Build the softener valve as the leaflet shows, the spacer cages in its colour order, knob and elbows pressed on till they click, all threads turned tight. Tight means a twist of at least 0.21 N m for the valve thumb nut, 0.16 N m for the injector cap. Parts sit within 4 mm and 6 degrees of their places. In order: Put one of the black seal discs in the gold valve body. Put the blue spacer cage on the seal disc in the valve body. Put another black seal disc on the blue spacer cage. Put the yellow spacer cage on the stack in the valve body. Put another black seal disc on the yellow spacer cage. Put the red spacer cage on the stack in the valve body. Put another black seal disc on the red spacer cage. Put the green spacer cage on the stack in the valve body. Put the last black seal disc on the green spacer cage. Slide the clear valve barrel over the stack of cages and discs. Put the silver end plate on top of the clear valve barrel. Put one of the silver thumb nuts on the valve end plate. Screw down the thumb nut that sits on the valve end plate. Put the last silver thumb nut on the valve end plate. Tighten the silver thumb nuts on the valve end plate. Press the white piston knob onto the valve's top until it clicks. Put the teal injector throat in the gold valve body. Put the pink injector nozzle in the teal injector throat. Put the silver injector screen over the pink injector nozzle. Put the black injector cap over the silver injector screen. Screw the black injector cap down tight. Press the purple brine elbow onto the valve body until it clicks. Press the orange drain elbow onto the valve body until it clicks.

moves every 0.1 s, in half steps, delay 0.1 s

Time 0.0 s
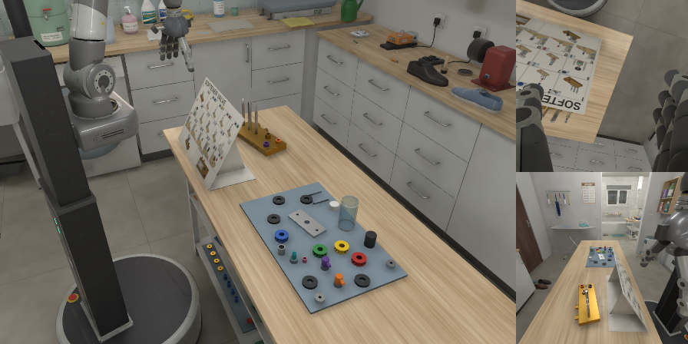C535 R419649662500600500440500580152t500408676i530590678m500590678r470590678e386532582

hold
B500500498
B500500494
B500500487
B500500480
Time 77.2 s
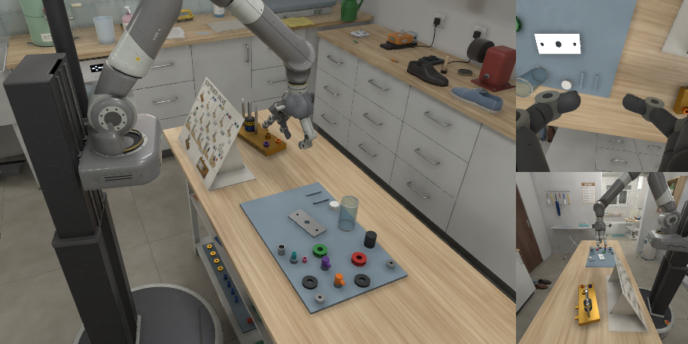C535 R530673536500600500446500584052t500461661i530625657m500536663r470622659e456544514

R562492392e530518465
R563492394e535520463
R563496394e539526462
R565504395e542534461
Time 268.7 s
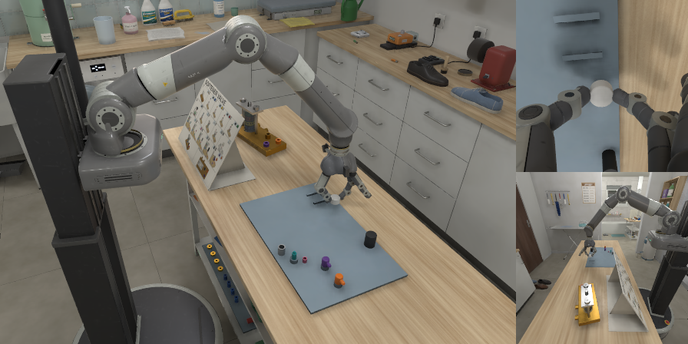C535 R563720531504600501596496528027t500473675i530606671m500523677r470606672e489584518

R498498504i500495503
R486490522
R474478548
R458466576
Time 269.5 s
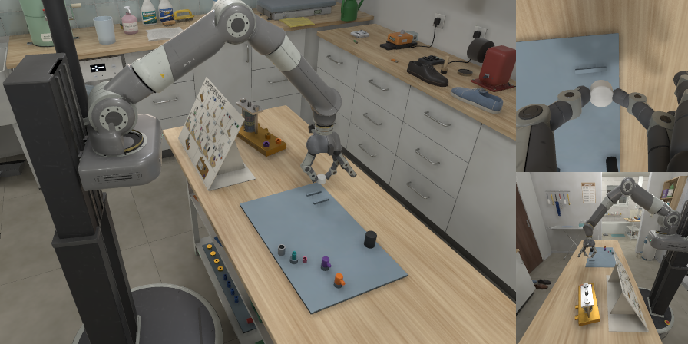C535 R550710555504600501596496528027t500473675i530600674m500523677r470606672e478572532

R442456604
R440458607
R440460607e451480556
R440462607
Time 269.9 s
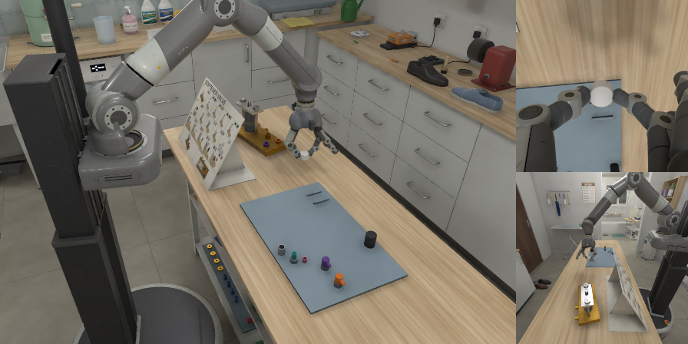C535 R537700579504600501596496528027t500473675i530600674m500523677r470606672e467566544

R440464609
R440468607
R440472607
R440474609
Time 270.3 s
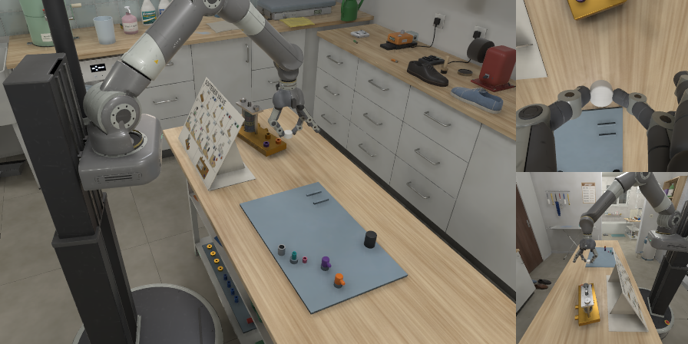C535 R523692603504600501596496528027t500473675i530600674m500523677r470606672e457564554

R438476608
R437480610
R439482611
R439484611
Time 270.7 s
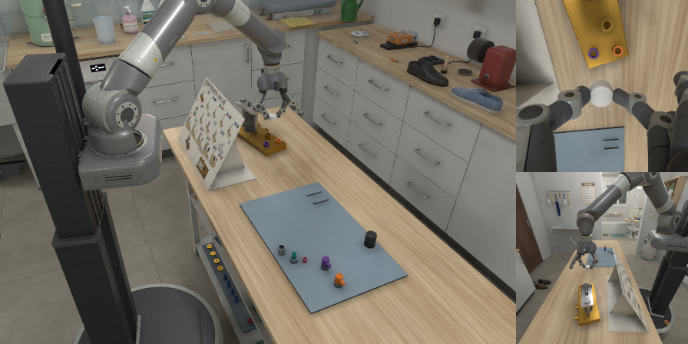C535 R509687627504600501596496528027t500473675i530600674m500523677r470606672e449568565

R439488611
R440490609
R441492606502498501500
R452500584
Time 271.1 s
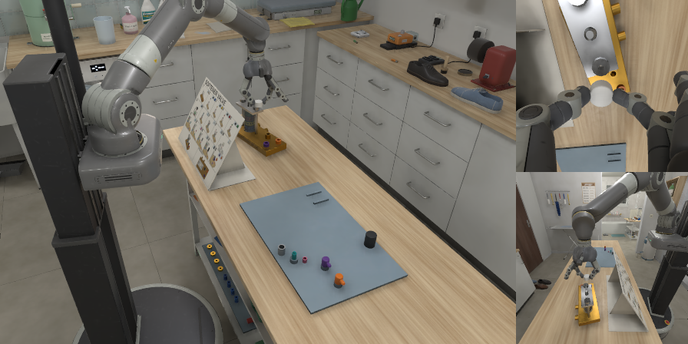C535 R496685652504600501596496528027t500473675i530600674m500523677r470606672e443578577

R467508558
R484506528
hold
hold
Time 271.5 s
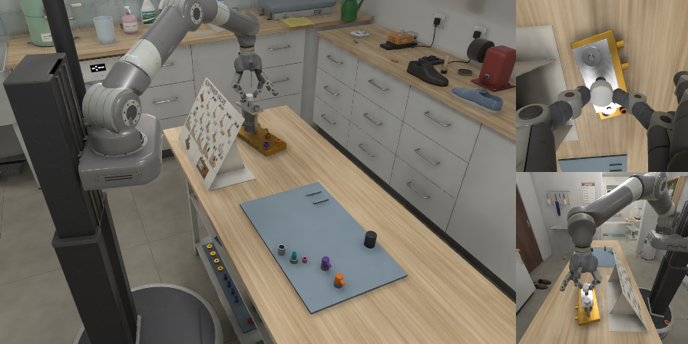C535 R489686663503600501596497529027t500473675i530600674m500523677r470606672e441584581

hold
R502510501t500525490m500463482
R502522501t500526489m500461481
R501526498
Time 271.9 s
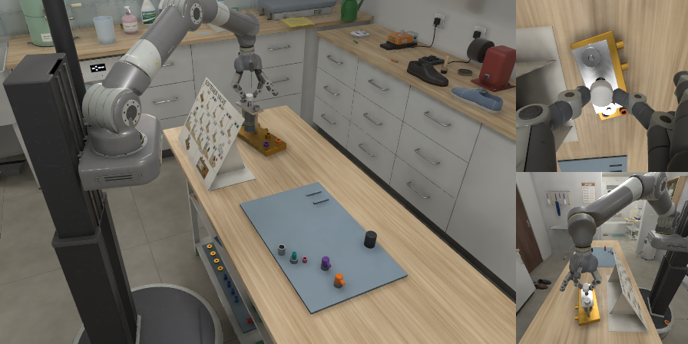C535 R489687663503600501596497529026t500473675i530600674m500523677r470606672e442585581

R501524498
R501524498
R500524500
R501524498
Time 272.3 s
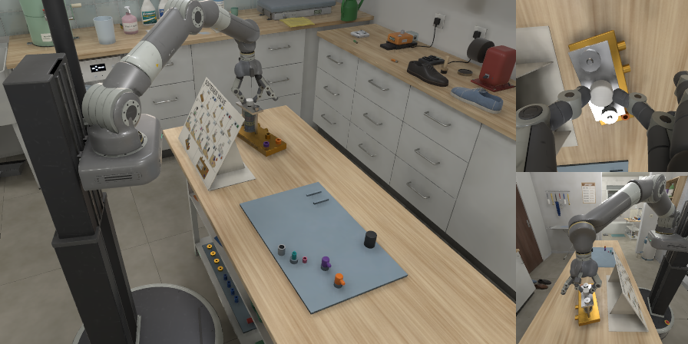C535 R489692663503600501596496529026t500473675i530600674m500523677r470606672e442586582

R501534498
hold
R502526501
R500504500
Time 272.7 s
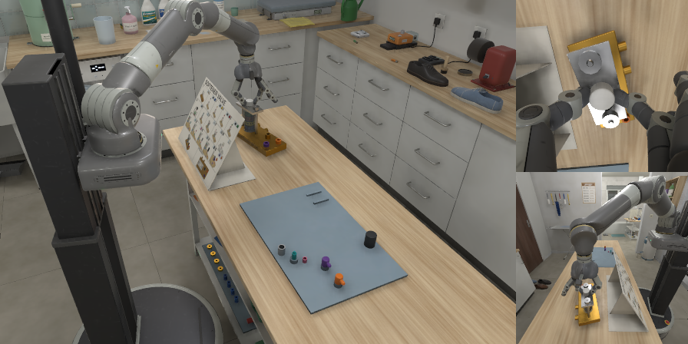C535 R489694662503600502596496529024t500474674i530600674m500522676r470606672e442587582

R500492500
R502490501
hold
hold
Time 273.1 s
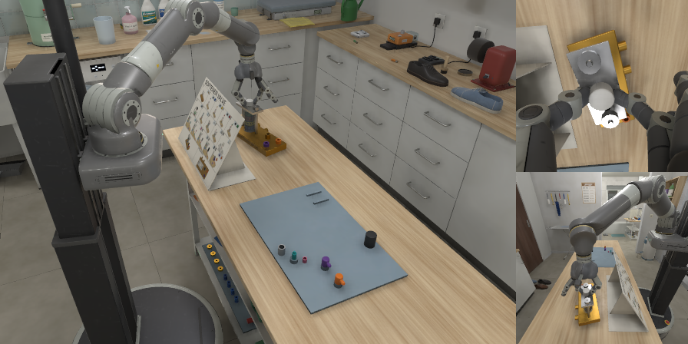C535 R490694662504600501596496529024t500474675i530600674m500522677r470606672e442587582

R500496500t500520493m500471487r500502499
R500498500t500507498m500490497r500501500
Rt500499500m500501500
R500500500t500498500m500502500
Rt500497500m500503500
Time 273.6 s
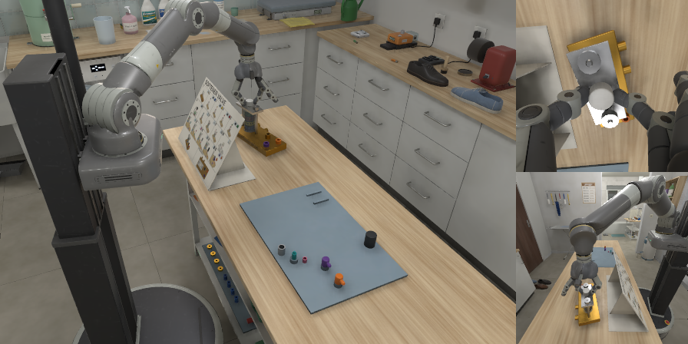C535 R490694663503600501596496529029t500471675i530600674m500524677r470606672e442587582

R500496500t500497500m500503500
R501474498500502500500t500494500i500512493m500507500r500508494
R501446492498504499500t500493500i500514491r500507495
R502422475498510499500t500495501i500513492m500505501r500513490
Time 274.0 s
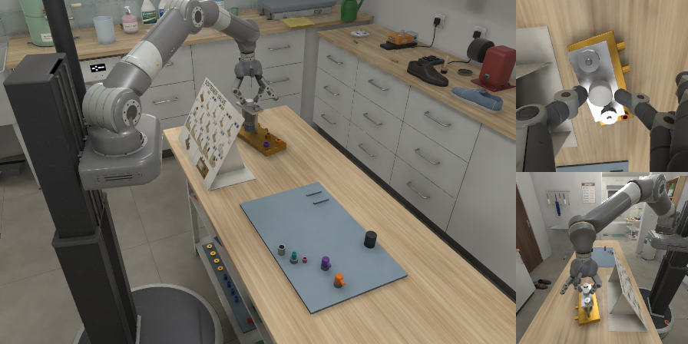C535 R490688662504600501596496527040t500466675i530609669m500530677r470607671e441584581

R506412455500514500500t500503501i500516487m500497501r500517486
R512424425500522500500t500510501i500512490m500497501
R518446399499528502500t500506500m500495500
R520472385499532502500t500506500m500495500
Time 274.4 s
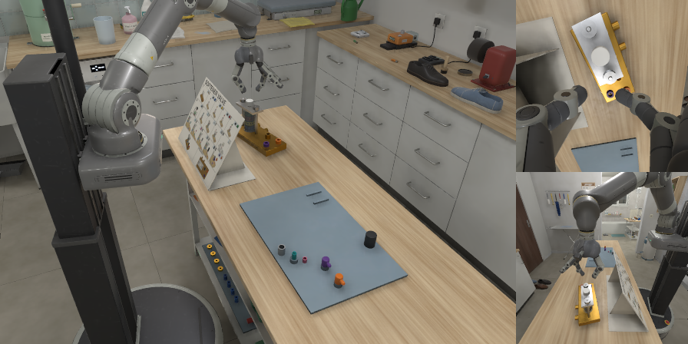C535 R492672647504600501599495512034t500471676i530622660m500528678r470618663e438565570

R519494380499534502500t500503499m500495499
R520510378497536501500t500509497i500499500m500487496r500503497
R520518378497540501500t500503499i500502498m500496499r500506495
R521524381498542499500t500507498i500499500m500491497r500503497
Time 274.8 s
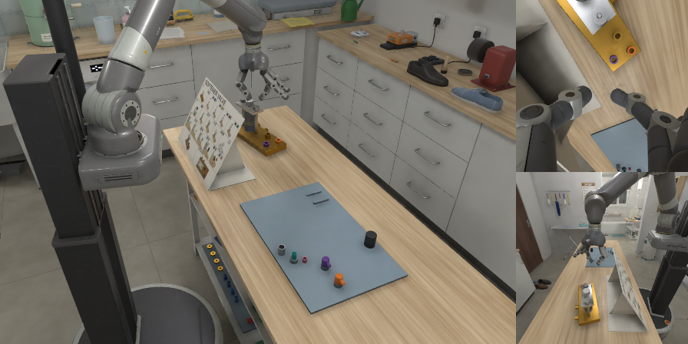C535 R497673620504600500598496483018t500476674i530620662m500518676r470618663e437553558

R520526383498544499500t500498501i500503497m500505502r500506494
R520526383497546501500
R521528381499548502500i500507494
R520528383500548500500t500498501m500503501
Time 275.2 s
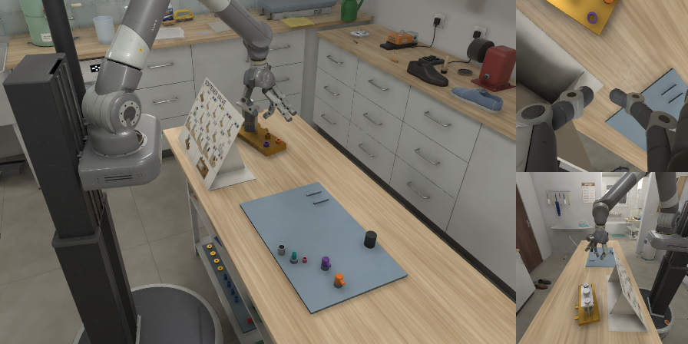C535 R502680591503600498584496446024t500475675i530620661m500522678r470624657e437548550

R520528383498548499500
R518528382498550499500r500501500
R521528381498552499500
R520528383498550499500
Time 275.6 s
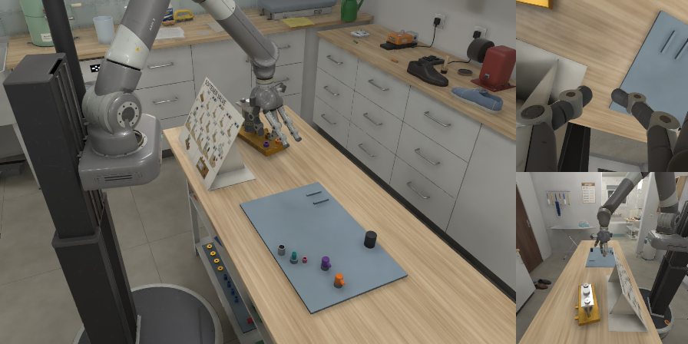C535 R506685568503600497561496421025t500474676i530624658m500523678r470626656e440546544

R520528383498550499500
R520528383500550500500
R520528383500550500500
R521530381498548499500
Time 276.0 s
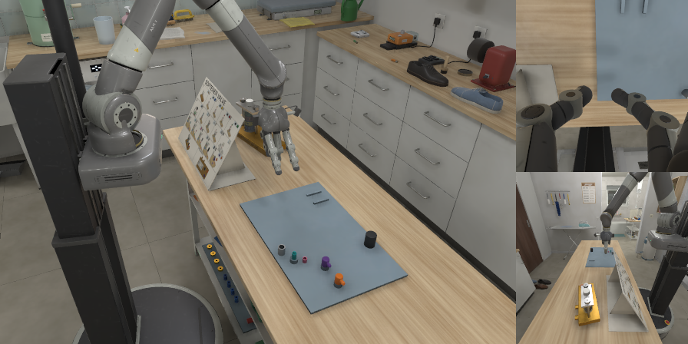C535 R511691542501600496526496403025t500474676i530624658m500523678r470625657e447547539

R520530383498546499500
R520528383498546499500
R520528383500544500500
R519528380500542500500
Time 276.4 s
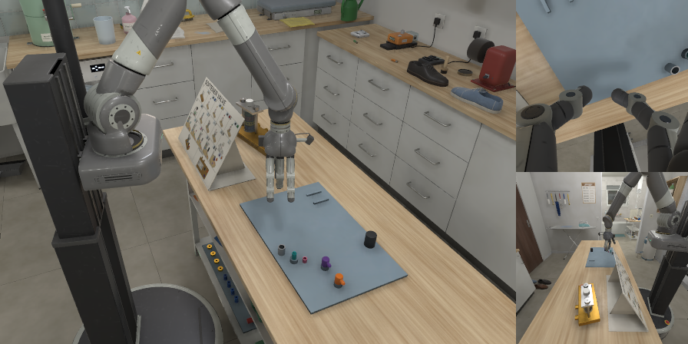C535 R516698516500600496491496401025t500474676i530624658m500523678r470625657e457551533

R521528381498538499500
R520530383498536499500
R520532385500534500500
R520532385500532500500
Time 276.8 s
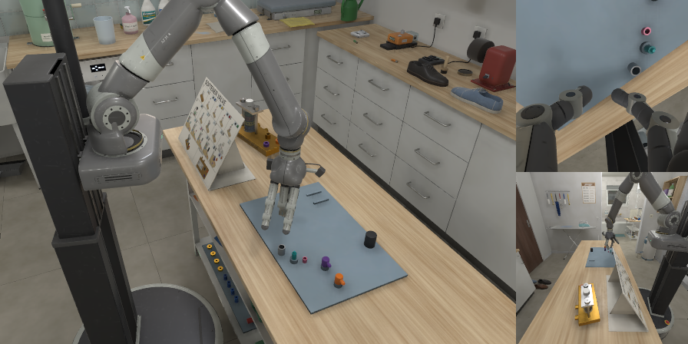C535 R520705490498600496463495407025t500474676i530624658m500523678r470625657e470558523

R519532391498528499500
R514530415498520499500
R508526443499512497500
R503516471
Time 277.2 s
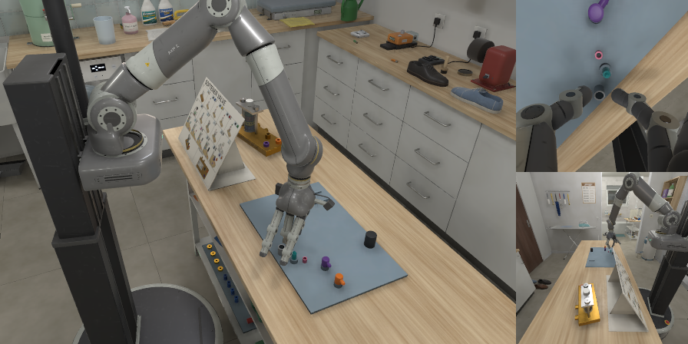C535 R524712470497600496448495415025t500474676i530624658m500523678r470625657e479565513

R501504492
hold
hold
R500518500
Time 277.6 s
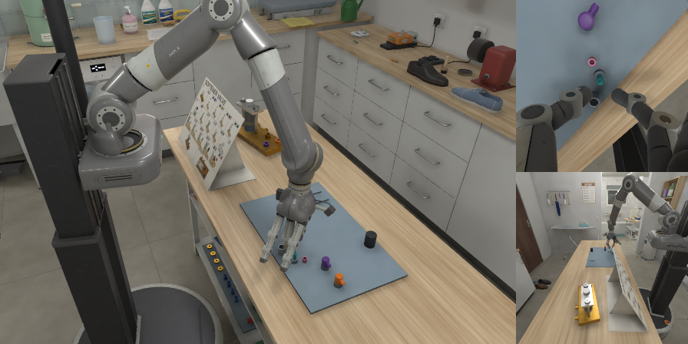C535 R524712469498600495448495415025t500474676i530624658m500523678r470625657e479566513

R501536498499500502500
R500540500
R501534503
R500532500
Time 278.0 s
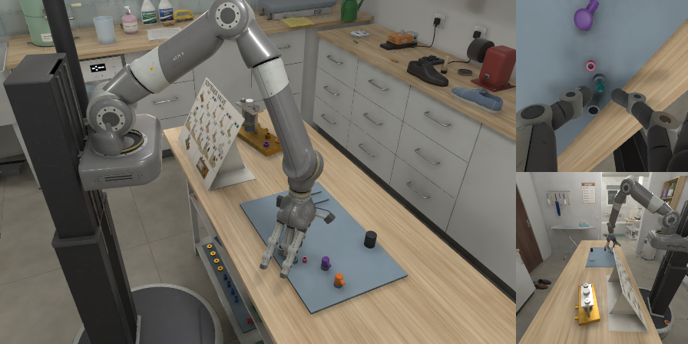C535 R524720469497600495448494415025t500474676i530624658m500523678r470625657e483571512

R500530500
R500518500
hold
hold
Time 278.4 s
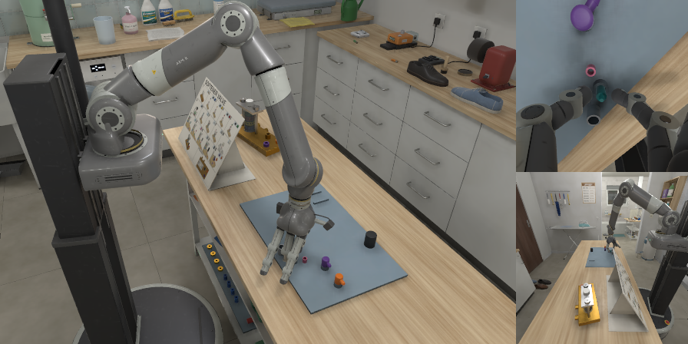C535 R524724469497600495448494415025t500474676i530624658m500523678r470625657e485574511

Rt500504500m500496500
Rt500505500
Rm500495500
Rt500505500m500495500
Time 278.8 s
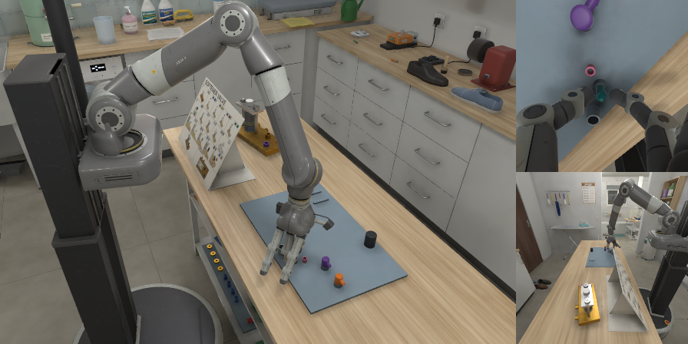C535 R524724469497600495448494415018t500478676i530624658m500519678r470625657e485574511

Rt500505500m500495500
Rm500495500
Rt500501500m500495500
Rt500505498i500499500m500491496r500498501
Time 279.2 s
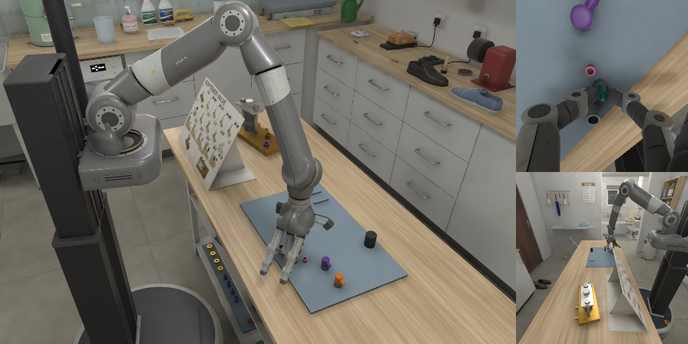C535 R524724469497600495448494415011t500481676i530624658m500516679r470625657e485574511

Rt500511495i500496503m500482492r500495504
Rt500517492i500492506m500476487r500493506
R500498500i500493506m500477489r500492506
R500484500t500517493i500495504m500476489r500492506
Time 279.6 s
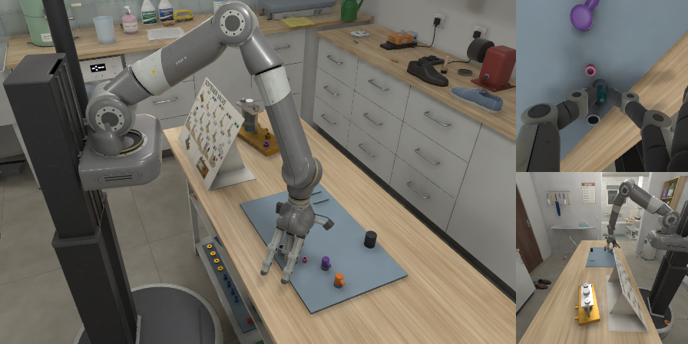C535 R524724469497600495448494415008t500483675i530613667m500514677r470618662e485574511

R500468500i500497502r500492506
R500464500i500497502r500492505
R500466500i500497502r500492505
R500480500i500497502m500476488r500492505
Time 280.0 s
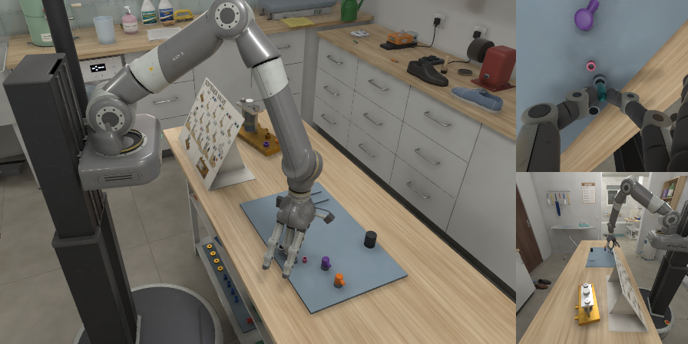C535 R524717469497600495448494415007t500483675i530609669m500514677r470608669e481569512

Rr500492505
Rr500492505
hold
R500500504
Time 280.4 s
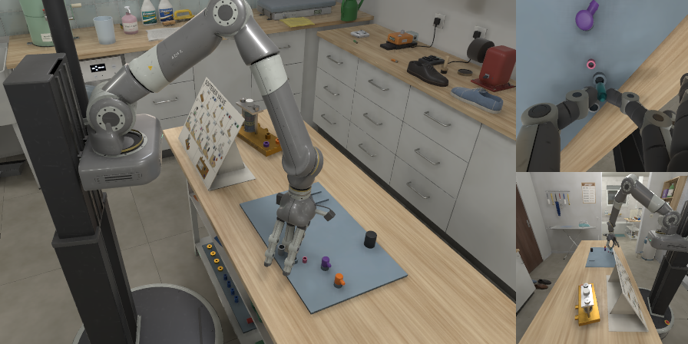C535 R524716469497600495448494415007t500483675i530607671m500514677r470599675e481569513

R504498528
R508498555
R512496587500502500500
R512494611
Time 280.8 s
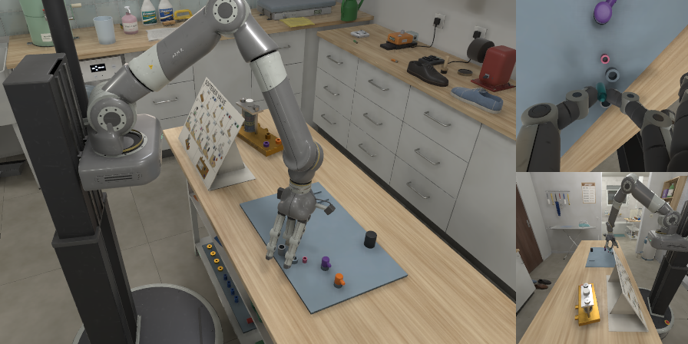C535 R525716481497600495448495415007t500483675i530607671m500514677r470598675e479568520

R512494622
R513496620
R515496621
R514494623500500500500
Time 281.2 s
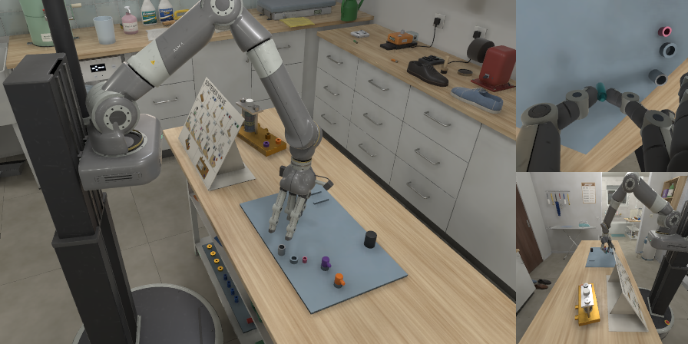C535 R528715508497600495447494415007t500483675i530607671m500514677r470598675e474569537

R512494624
R512494624500500500500
R508494622
R502496622
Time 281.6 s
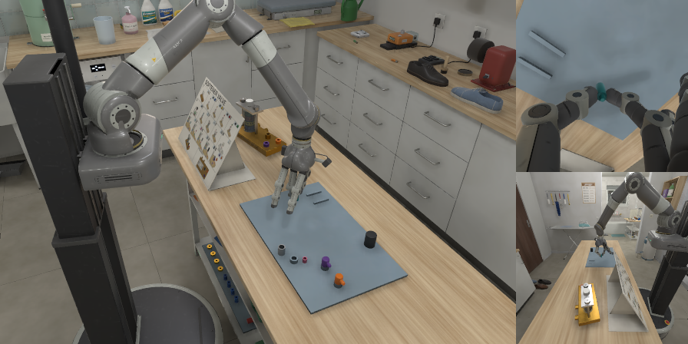C535 R530713535497600494447494415007t500483675i530607671m500514677r470598675e466572553

R497494622500502500500
R494494623
R492494624
R488496623500500500500
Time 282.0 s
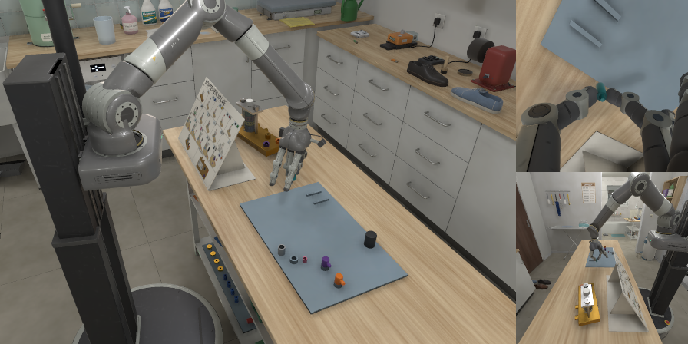C535 R529712563497600494446493416007t500483675i530607671m500514677r470598675e458577565

R484494621
R481494620
R476494620500500500500
R473496619
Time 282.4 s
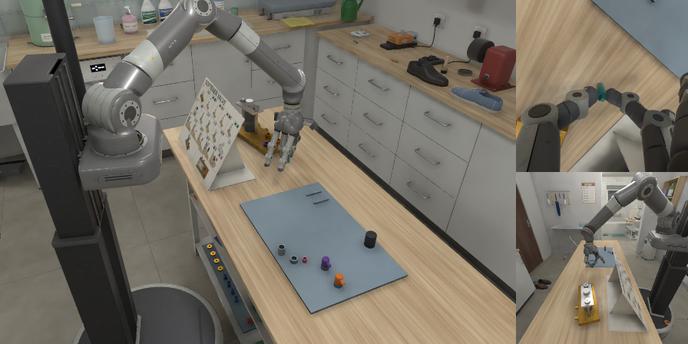C535 R525711590496600493446492416007t500483675i530607671m500514677r470598675e450583575

R468496619
R466496618502502501500
R466496618
R468496619
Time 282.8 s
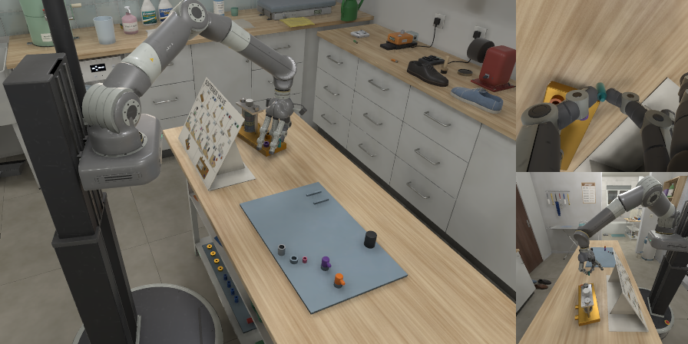C535 R517710616496600493445492417007t500483675i530607671m500514677r470598675e444591583

R467500616
R468502610
R475508587
R484510560
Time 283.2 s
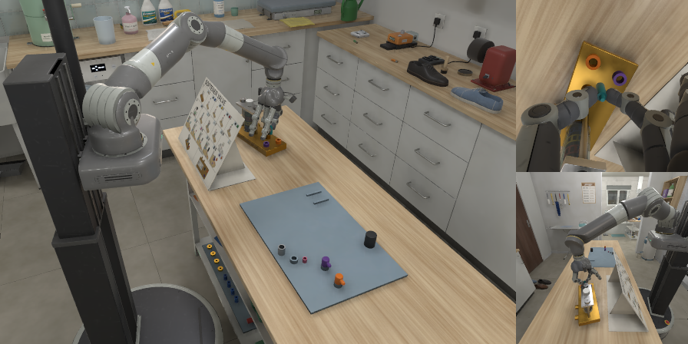C535 R510710639496600493445492417007t500483675i530607671m500514677r470598675e442603588

R492508529502500501500
R499502508
hold
hold
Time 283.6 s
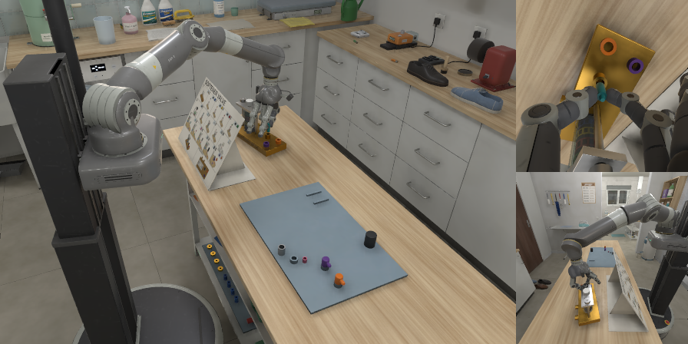C535 R509711643496600493445492417007t500483675i530607671m500514677r470598675e442606588

R501508498
R501518498
R500520500
R500518500
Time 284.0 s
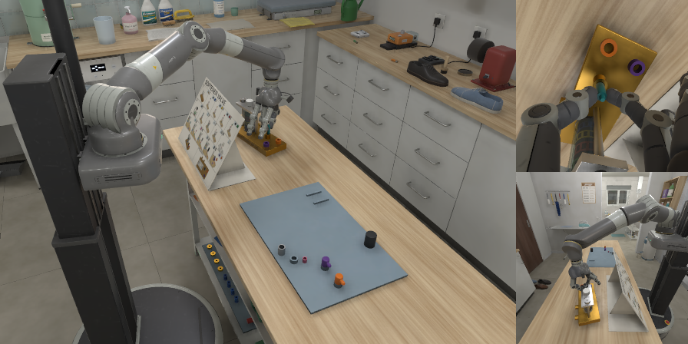C535 R509714643496600493445492417007t500483675i530607671m500514677r470598675e443608588

hold
hold
hold
R500500500
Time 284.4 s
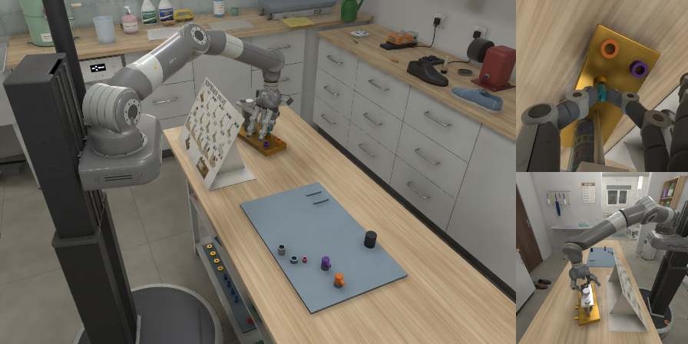C535 R509716643496600493445492417007t500483675i530607671m500514677r470598675e443609588

R500502500
R500514500
R500524500
R501520498
hold
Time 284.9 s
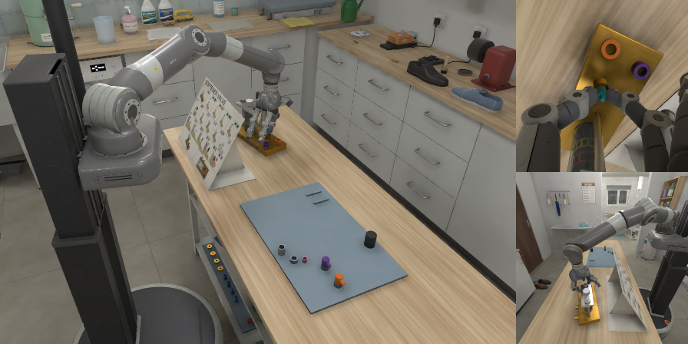C535 R509719643496600493445492417007t500483675i530607671m500514677r470598675e444611589

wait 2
R501502498t500508497m500487495
R501500498t500499500m500499500
Rt500498500m500501500
Rt500497500m500502500
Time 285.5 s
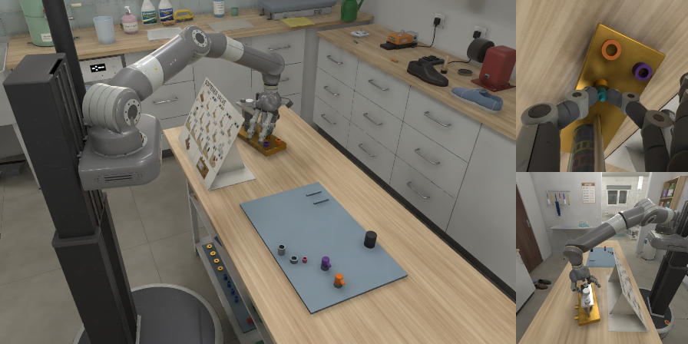C535 R509719643496600493445492417010t500482675i530607671m500515678r470598675e443611589

Rt500497500m500503500
Rt500494500i500505497m500506500r500508496
R500500500t500493500i500510493m500506500r500515491
Rt500495500i500513490m500505500r500514491
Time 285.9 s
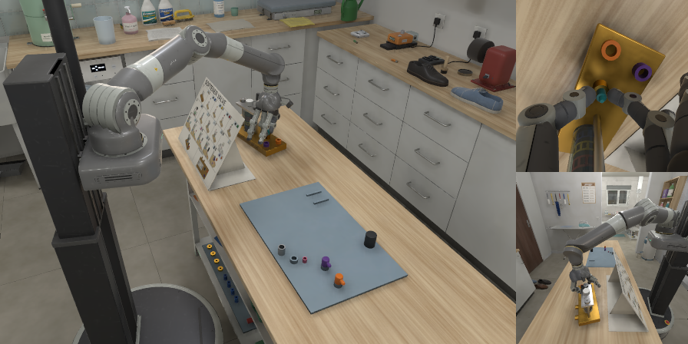C535 R509719643496600493445492417021t500476675i530611668m500521678r470605672e444611589

Rt500498500i500512490r500511492
Ri500508493r500511491
Rt500500501i500505496r500510492
Rt500491504i500505496m500510503r500508494
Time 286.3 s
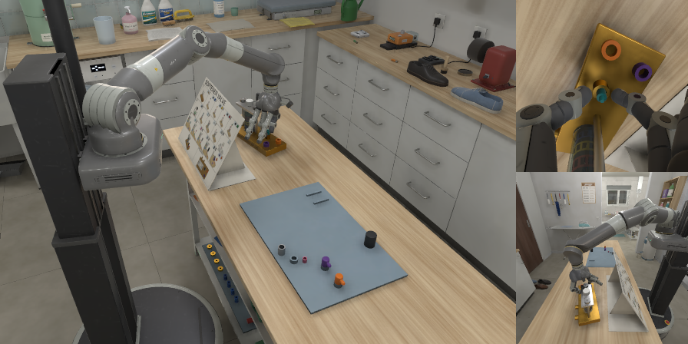C535 R509719643496600493445492417026t500474675i530618662m500523678r470617663e444611589

Rt500469507i500504496m500531506r500505496
Rt500447504i500504497m500551504
Rt500443497i500504496m500551498r500501499
Rt500460494m500540494
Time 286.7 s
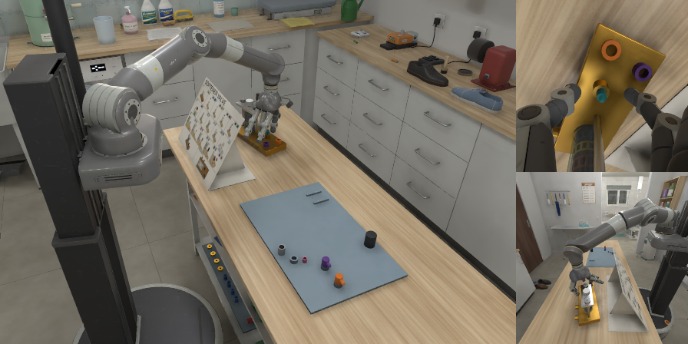C535 R509719643496600493445492417098t500440683i530622660m500561684r470624658e444611589

Ri500502498
Rt500488496m500510497
hold
R500496500t500496499
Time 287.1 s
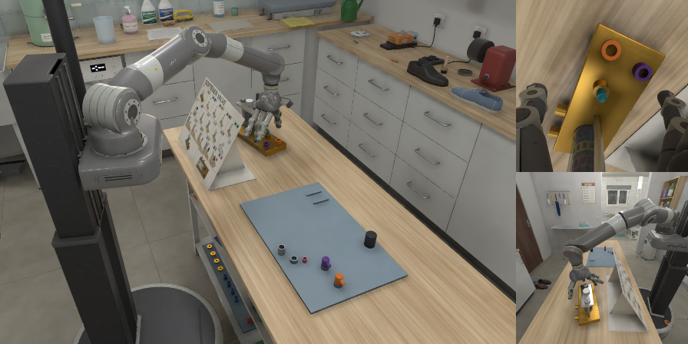C535 R509719643496600493445492417152t500409677i530625657m500590678r470624657e443611589

R500484500
R501470498t500501500
R502466490
R507470479
